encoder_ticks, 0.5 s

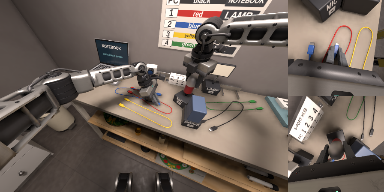R joints 114 41 -113 96 -83 85 111, 485 -229 143, 8 -15 -99, -86 -50 0, 44. L joints 76 11 -88 68 -76 68 -61, 467 -71 16, -19 -46 -87, -92 39 0, 11. Torso joints 347. Base. Head 0 46. Camera 121 0 421, 70 0 -72, 0 -100 0
3340,2518,757,3145,1108,3011,3312,44,2913,2169,1045,2821,1180,2821,1349,11,347,0,0,2048,2048,2570

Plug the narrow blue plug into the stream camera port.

3339,2520,758,3143,1106,3011,3299,33,2913,2169,1045,2823,1179,2820,1350,0,347,0,0,2048,2047,2569
